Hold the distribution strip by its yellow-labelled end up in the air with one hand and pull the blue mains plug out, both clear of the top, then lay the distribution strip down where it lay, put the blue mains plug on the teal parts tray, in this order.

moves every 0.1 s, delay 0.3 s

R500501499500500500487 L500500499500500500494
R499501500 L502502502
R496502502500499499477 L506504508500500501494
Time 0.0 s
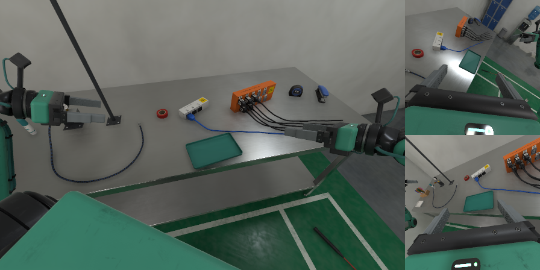C546 R561580335437543565578535552110e636611234 L426571343581544539552477417110e365624272

R493503505500498498500 L512506518500499503500
R489505508501497497486 L518509529500499504494
R485506511501495496500 L524512538499499504500
R480507514501494495486 L527514544499498505493
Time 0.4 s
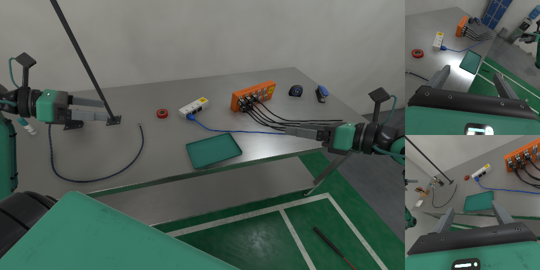C546 R559581336437544564577534553084e635611236 L429573347580546539552478418098e364622275

R477509517500494494500 L528514547500498506500
R475510519500493493500 L528514547500498506500
R474509520501492493500 L529514546500498505500
R474509520501492493500 L529514546500498505500
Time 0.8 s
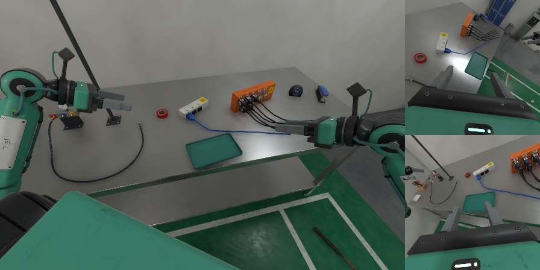C546 R552584342435548559575529559056e631611246 L440578365576552539555480419085e358611286

R476509518501494494500 L526513543500498505500
R479508516500495495500 L521511538500498504500
R481507514500495495500 L519510534500497504500e519496536
R479508515501494495500 L521512537500498504500e534518541
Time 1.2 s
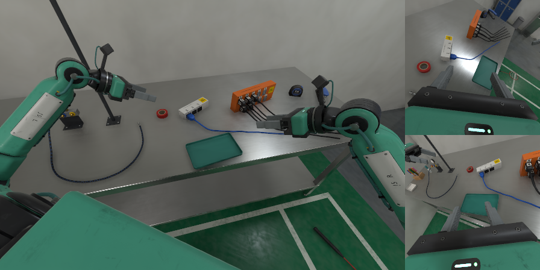C546 R541587351434554552571521567056e625609259 L452584384571558540558484420085e355592301

R477509518501493494500 L526514542499498505500e544523546
R475510520501492493500 L529516546499498505500
R475510520501492493500 L530517545500498505500
R474510520501493493500 L530519544500498506500
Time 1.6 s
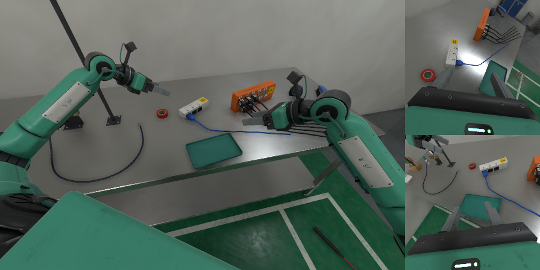C546 R532591358434559547566515573056e618607270 L461589400566563541561487422085e367595317

R475509520501493493500 L529520544500498506500
R475509520501493493500 L528522543499498506500
R475510520501493493500 L528525543499498505500
R476509518501493494500 L527528541500498505500
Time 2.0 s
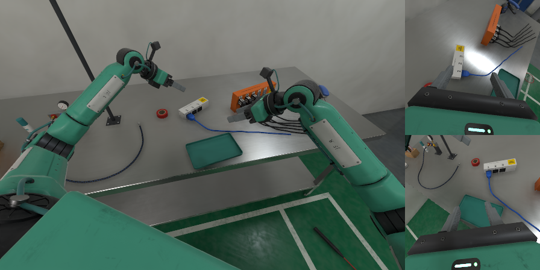C546 R521595367436566540559509581056e609603281 L473596419560568541563491423085e386599332

R478508517501494494500 L526531539500498506500
R482507514501495495500 L524535535500498506500
R485505511501496496500 L522540532500498506500
R489504508500497497500 L519542527500499505500
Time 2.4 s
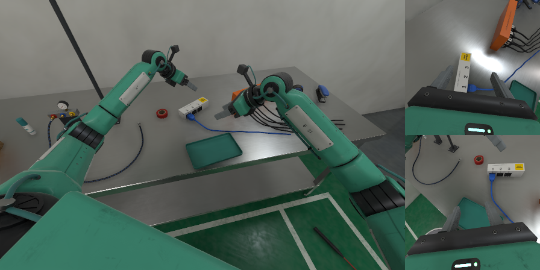C546 R512598375438571534551504586056e601599288 L483606435555573541565494425085e400600340

R493502505500498498500 L515540521500499505500
R497501502 L511532514500499504500
L508522509
L504511504500499501500
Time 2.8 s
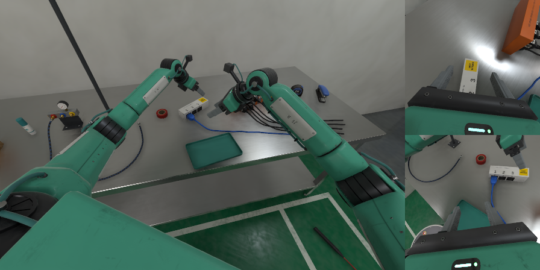C546 R506600380440574530546501589056e592594295 L492625449547578541567499426085e419599346

R500500498
hold
hold
hold
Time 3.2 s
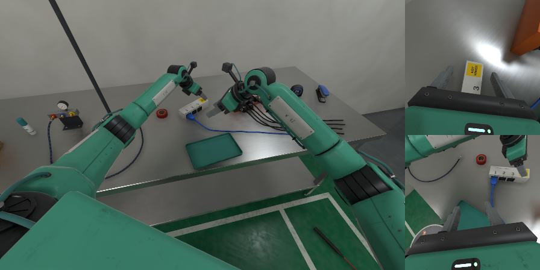C546 R505600381440574531546500589056e592594295 L494631452545579541568500426085e424599347

hold
R501501498 L501500498
R501501497 L501500497
hold
R501500498
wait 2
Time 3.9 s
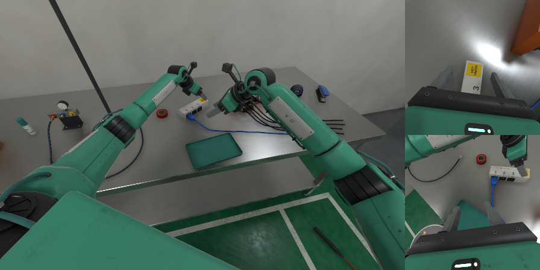C546 R505600380440574531546500589056e592594295 L494631451545579542568500426085e424600347

L502506498
L503514498
L505525499500501500500
L507530501
L508528503
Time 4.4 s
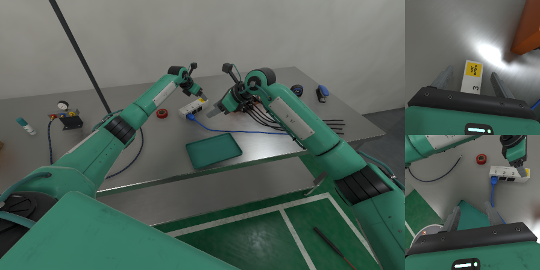C546 R506600380440574531546500589056e592594295 L495633451545579541568500427085e424600347

L509521504501500500487
L507514504
L506511503
hold
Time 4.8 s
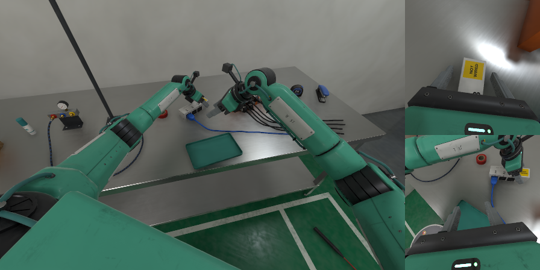C546 R506600380440574531546500589056e592594295 L498644453546579541567500426081e430603347

hold
hold
L500500498500500500460
L501500499500500500460
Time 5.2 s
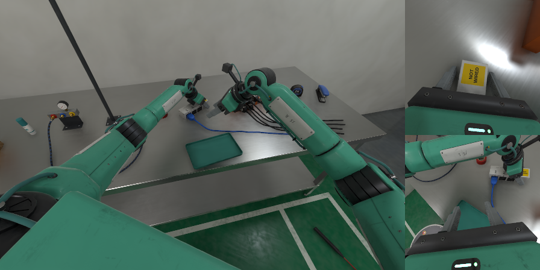C546 R505600380440574531546500589056e592594295 L499647454546579541567500426072e433602347

L501500499500500500460
L501499499500500500460
L500499498500500500490
L500499498500500501490
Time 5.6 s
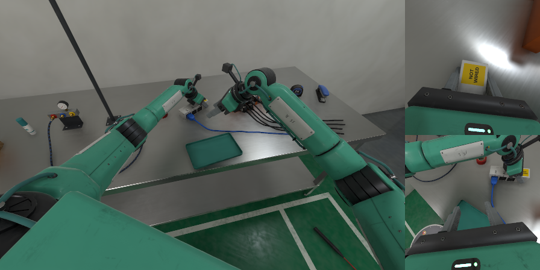C546 R505600380440574531546500589056e592594295 L500648454546579541567500426050e433602347

L500499499500500501490
hold
L500499498500500500500
hold
hold
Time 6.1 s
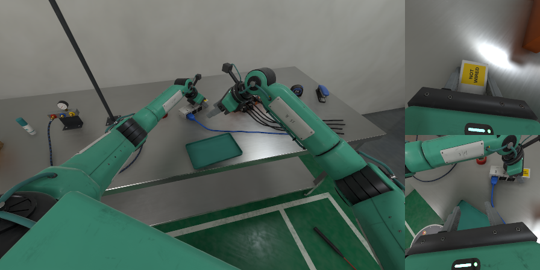C546 R505600380440574531546500589056e592594295 L500648454546579541567500426050e433602347

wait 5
R500501499 L500494498
R499503499 L500488498e504497502
R497504500 L500479498500499500500
R496506501 L500472496499497499500
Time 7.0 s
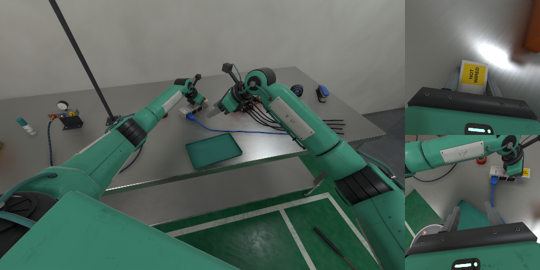C546 R505600380440574531546500589056e592594295 L499647454546579541567500426050e433602347

R494508501 L499465489497492497500
R493510501 L499464480496488496500
R492510502 L498470470496486495500
R492511503 L497477463495486494500
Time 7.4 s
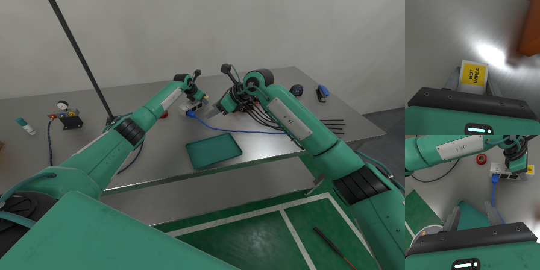C546 R504602381440574531546500589056e591595295 L499640454546578542568499427050e431602347

R492511503 L496484458495486494500
R492510502 L497489458495487495500
R494508502 L498493461497490496500e484513487
R496507501 L498495468498495498500
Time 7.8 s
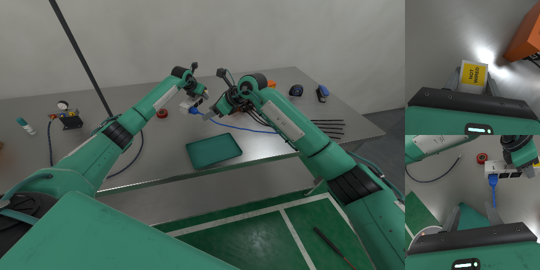C546 R501607383440574531546501589056e587596296 L498626441543577547582489444050e416606343

R497505501 L498497476
R498503500 L499498484
R499502499 L500499491499500500500
hold
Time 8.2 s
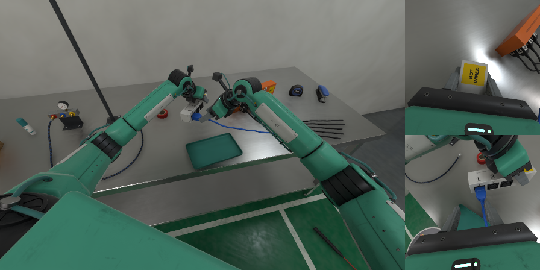C546 R498610384440574530546501589056e585597296 L496624427540577549587483454050e409610338

hold
L501500498499500500500
R500500499
R498502502
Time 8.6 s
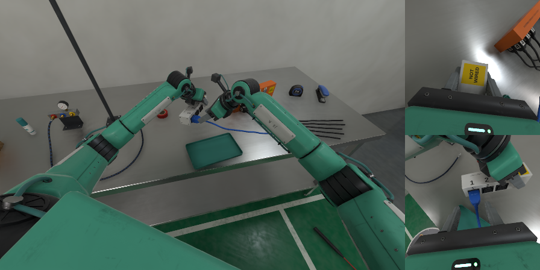C546 R497611384440574531546500589056e585598296 L496623424540577549587483455050e408611337

R495505505501499500500
R491510508e484501505
R488514510e480502505
R488514508
R490512505
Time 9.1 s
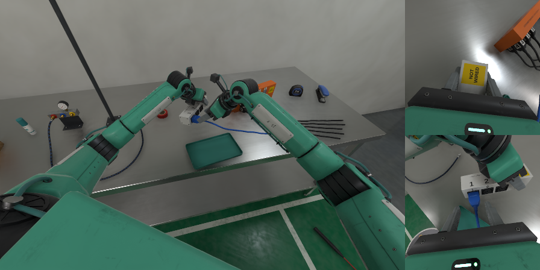C546 R496612386440574530545500589056e582598297 L496623424541578548587483455050e408611337

R492509503 L500499498
R495507502
R497504500
hold
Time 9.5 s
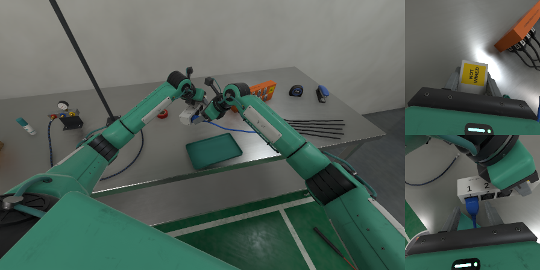C546 R491618390440574530545500589056e576599298 L496624424541578548587483455050e409611337

hold
R501500499500500500460
R501500499500500500460
R501500499500500500460
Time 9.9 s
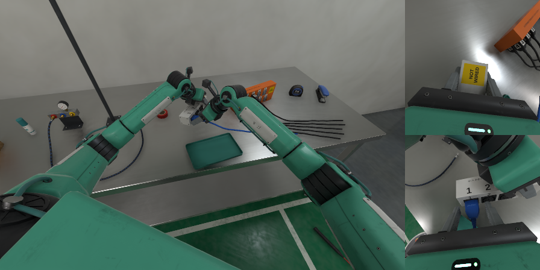C546 R490619390440574530545500589056e575599298 L496624424541578548587483455050e409611337

R501500499501500500490
R501500499501500500490
R501500498500500500490
hold
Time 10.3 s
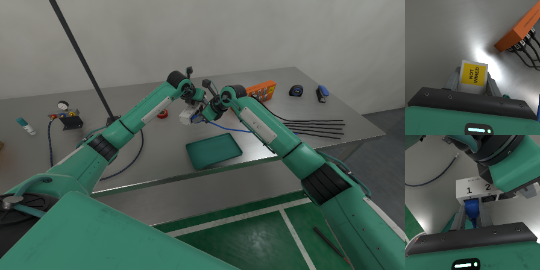C546 R490619391440574530545500589029e575599299 L496623424541577549587483455050e409611337

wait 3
R508498498499493499500
R515497496497489498500
R513497495499497498500
R508498494501508498500
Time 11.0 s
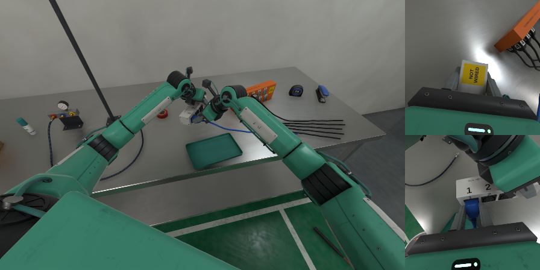C546 R491619390439574528542500591029e575599299 L496623424540578549588482456050e409611337

R506499496500502499500
R507499498498492499500
R506500498499498499500
R505500496501508498500
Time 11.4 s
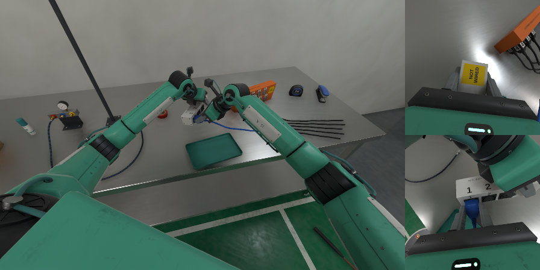C546 R492618389440575528542500591029e577598299 L497623423539578549589481459050e409611337

R506499496500502499500
R507499498498492500500
R506500498499498499500
R505500496501508498500
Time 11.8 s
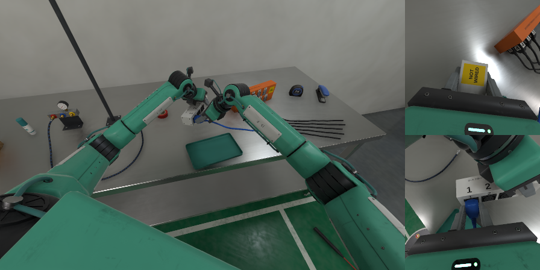C546 R493618389440575528542500591029e577598299 L497623423539578549589481459050e409611337

R506499496500502499500
R507499498498492500500
R506500498499498499500
R505500496501508498500
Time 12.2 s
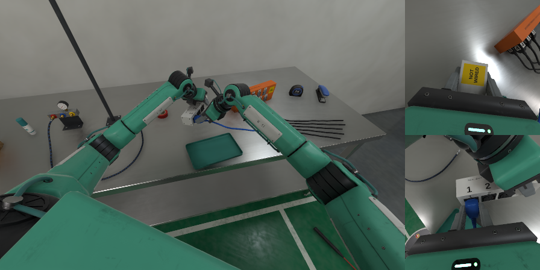C546 R493618389440575528542500591029e578598299 L497623423539578549589481459050e409611337

R506499496500502499500
R507499498498492499500
R506499498499498499500
R504500496501508498500
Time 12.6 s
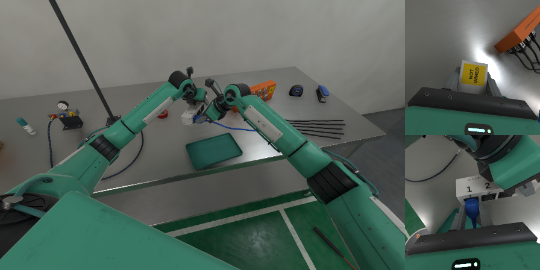C546 R493618389440575527542500591029e578597299 L497623423539578549589481459050e409611337

R506499496500502499500
R506499498498492500500
R502500499499498500500
R499500497502508499500
